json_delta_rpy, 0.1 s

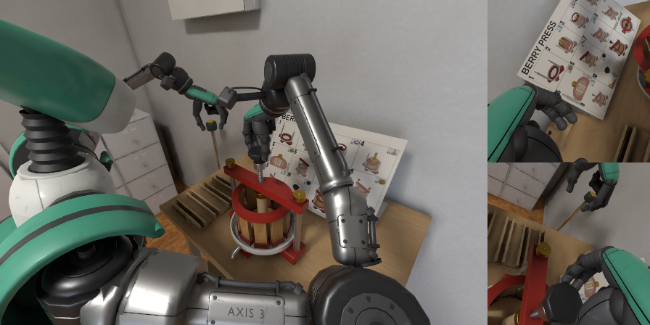R 435 -110 309, 1 1 -100, 29 96 1, 45, tips 15 17 124, 24 77 125, 6 77 125, -10 43 56, -22 42 51. L 463 147 293, 1 1 -100, -84 55 -1, 42, tips 15 -18 124, 24 -75 125, 6 -76 125, -10 -40 66, -21 -39 60. Base. Camera 129 -460 580, 50 68 -54, 76 -64 -10

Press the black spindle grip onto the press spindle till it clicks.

{"right": {"position": {"x": 0.4, "y": 0.2, "z": -2.4}, "grip": 0.31, "index": {"index_x": 0.7, "index_y": 1.0, "index_z": -0.4}}}
